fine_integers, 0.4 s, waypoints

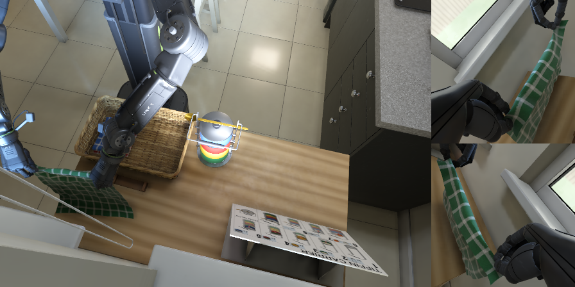R 652 -37 195, 4 3 -100, 84 53 5, 0, tips 13 38 102, 19 46 104, 5 46 104, -8 36 47, -18 35 43. L 636 196 202, 4 -2 -100, -90 43 -4, 0, tips 13 -34 102, 19 -46 105, 5 -46 103, -8 -36 47, -18 -35 43. Base. Camera 837 546 1069, -42 -5 -91, -22 97 4
65172,-3728,19533,15042,27309,667,0,1348,3767,10194,1911,4557,10415,451,4610,10356,-806,3577,4706,-1833,3535,4263,63600,19633,20185,-16689,26361,-507,0,1316,-3440,10248,1947,-4610,10468,452,-4589,10346,-819,-3611,4705,-1823,-3466,4319,0,0,0

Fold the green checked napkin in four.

65152,-3792,23994,15042,27304,665,0,1405,4009,10101,1943,4389,10395,448,4459,10280,-818,3508,4778,-1806,3538,4252,63542,19609,24634,-16684,26364,-502,0,1339,-3828,10105,1877,-4368,10373,495,-4463,10307,-815,-3551,4740,-1802,-3485,4351,4,-19,-2
